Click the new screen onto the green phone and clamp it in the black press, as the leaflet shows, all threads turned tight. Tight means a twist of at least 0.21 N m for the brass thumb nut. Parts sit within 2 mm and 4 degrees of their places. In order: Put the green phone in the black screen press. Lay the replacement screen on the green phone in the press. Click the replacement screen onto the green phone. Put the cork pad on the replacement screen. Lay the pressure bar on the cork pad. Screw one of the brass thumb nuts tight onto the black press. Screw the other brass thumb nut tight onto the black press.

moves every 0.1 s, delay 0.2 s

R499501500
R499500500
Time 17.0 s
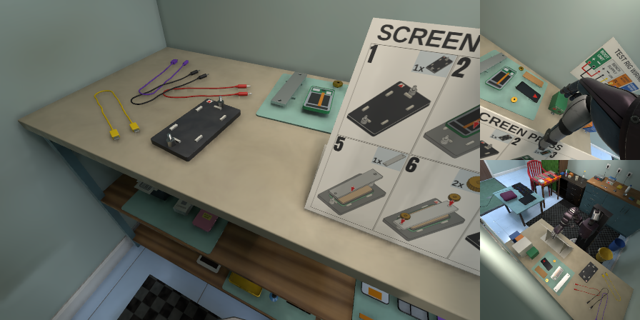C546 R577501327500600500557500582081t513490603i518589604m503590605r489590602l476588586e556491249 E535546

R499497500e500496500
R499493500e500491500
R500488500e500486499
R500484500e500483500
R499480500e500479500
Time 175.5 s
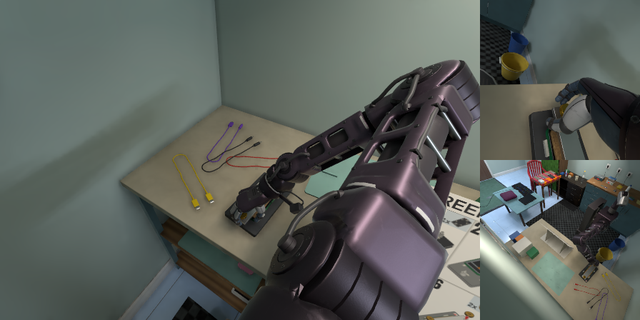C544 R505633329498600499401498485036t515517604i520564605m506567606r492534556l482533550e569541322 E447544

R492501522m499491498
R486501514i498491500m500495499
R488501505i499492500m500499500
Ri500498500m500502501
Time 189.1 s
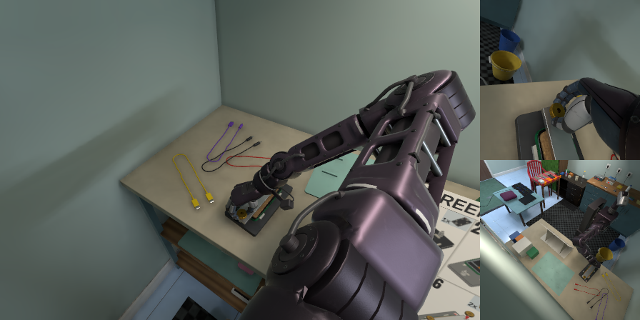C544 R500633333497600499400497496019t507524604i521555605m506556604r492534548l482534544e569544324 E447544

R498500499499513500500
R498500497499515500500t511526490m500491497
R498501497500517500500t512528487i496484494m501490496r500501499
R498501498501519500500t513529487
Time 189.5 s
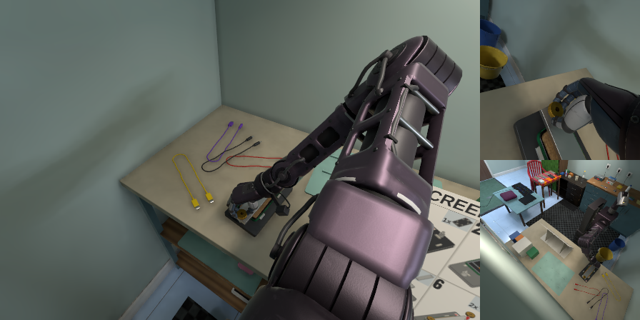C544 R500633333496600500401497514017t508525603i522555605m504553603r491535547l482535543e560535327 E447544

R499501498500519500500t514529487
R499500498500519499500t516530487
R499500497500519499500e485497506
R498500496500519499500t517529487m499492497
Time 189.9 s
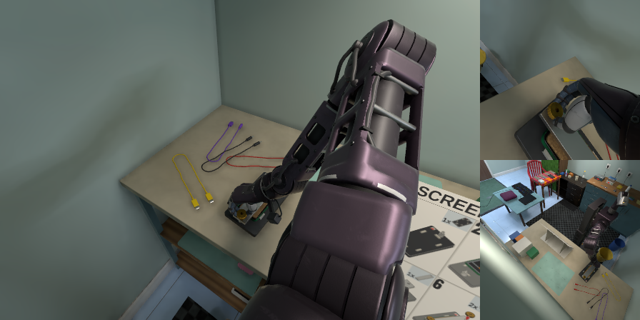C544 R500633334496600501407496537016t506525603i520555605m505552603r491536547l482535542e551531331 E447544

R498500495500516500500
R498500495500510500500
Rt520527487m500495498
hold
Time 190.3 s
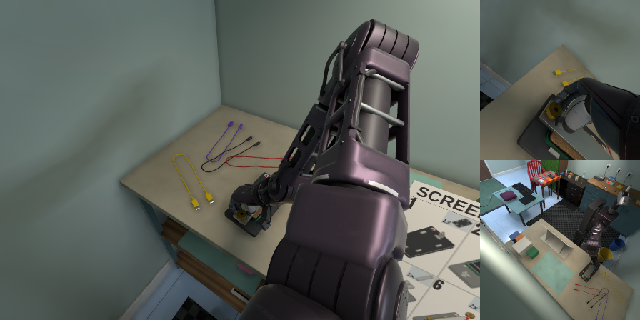C544 R500634334497600503418496557013t505527603i520555605m504550603r492536547l482535542e547531332 E447544

Rt520524489m500497499
Rt516520492i498487496m500499499
Rt507508498i499494499
Rt499499500i500501500m500501500
Rt500497500i500502500m500503501
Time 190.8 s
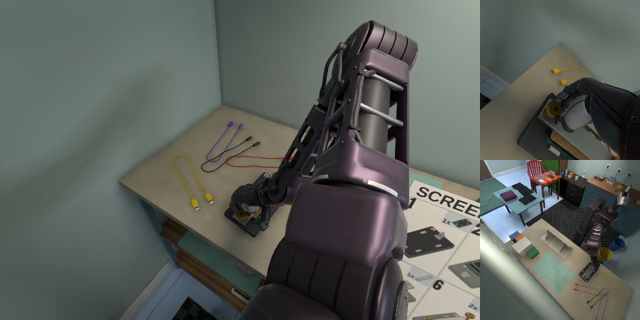C544 R500634334497600503419496559012t507527603i520555605m504548603r492536547l482535542e546531332 E447544

Rt501496500i500504500m500505501
Rt506489501i500511500m500512501r500499503l500499503
Rt510489501i500508500m501513501
Rt511490501i500504500m501513501r500498506l501498505
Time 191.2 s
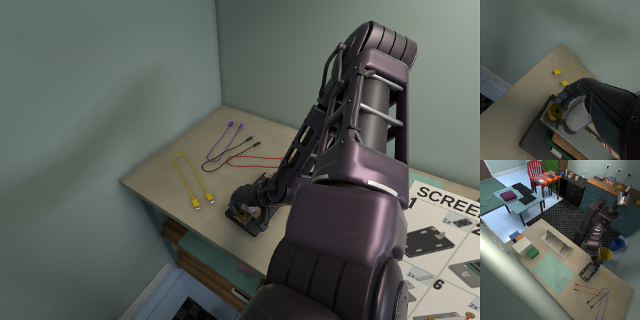C544 R500633333497600503419496559020t503522603i520557605m504553604r492536547l482535542e547531333 E447544

Rt505497501m501505501r500499503l500499503
Rt501501501m500500501
Rr500500502l500500501
Rm500498500l500500501
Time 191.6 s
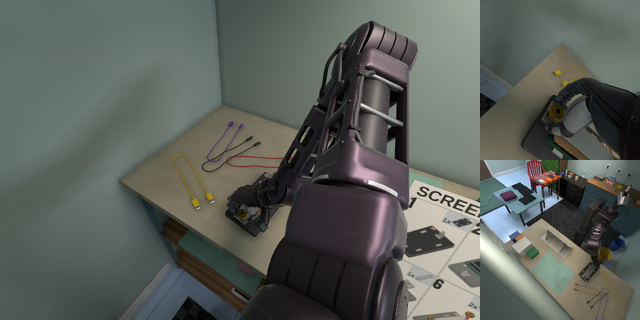C544 R500633333497600502419496558042t514511604i520564605m505567605r492534552l482533547e547531333 E447544

hold
Rr500500502l500500501
Rl501500501
Rl501500501
R500496499r500500501l501500501
R502484499l500500501
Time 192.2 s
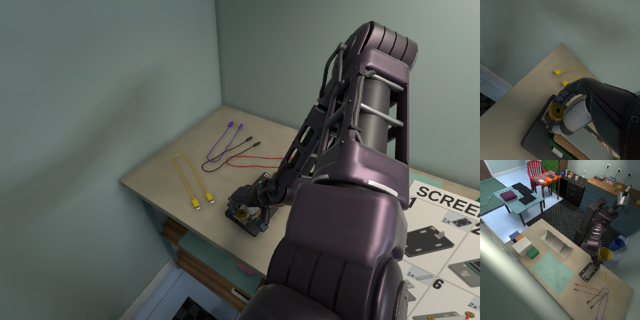C544 R500633333497600502419496558038t513514605i520564605m505565605r492534555l482533549e547531333 E447544

R510474496
R526470492e508459476
R541472488e517460468
R550474487e529464459
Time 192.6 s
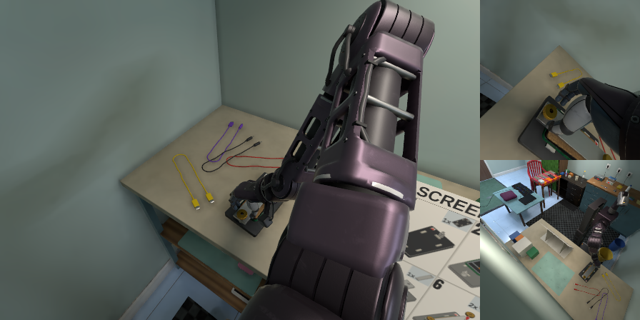C544 R503627333497600502419496558038t513514605i520564605m505565605r492534555l482533550e547525331 E447544

R549477487e541471451
R542480488e546480446
R530487490e539490453
R515494494e522496471
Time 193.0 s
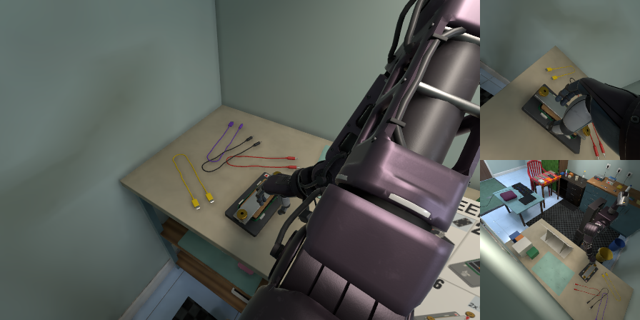C544 R521616328497600503419496559038t513514605i520564605m505564605r492534556l482533550e557511316 E447544

R505499498e508499489
Re501499498
hold
R499501499
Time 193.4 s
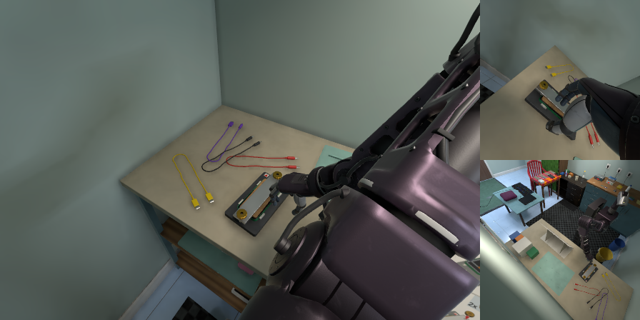C544 R527613326497600503419496558038t513514605i520564605m505564605r492534556l482533550e568509304 E447544

hold
hold
hold
hold
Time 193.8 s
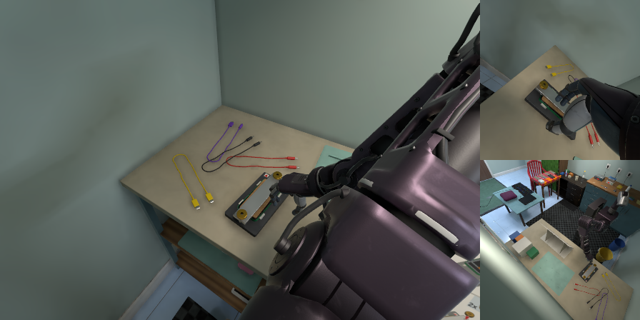C544 R527614326497600502419496559038t513514605i520564605m505564605r492534556l482533550e568509304 E447544

hold
hold
hold
hold
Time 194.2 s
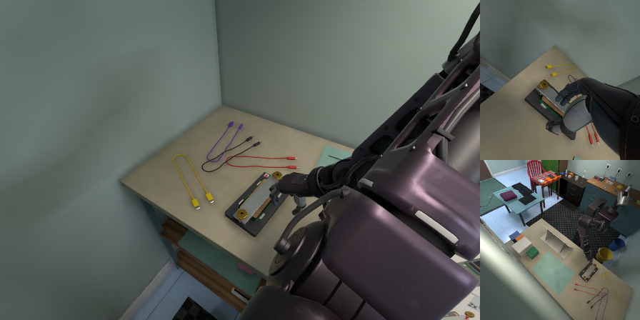C544 R527614326497600502419496559038t513514605i520564605m505564605r492534556l482533550e568509304 E447544

done
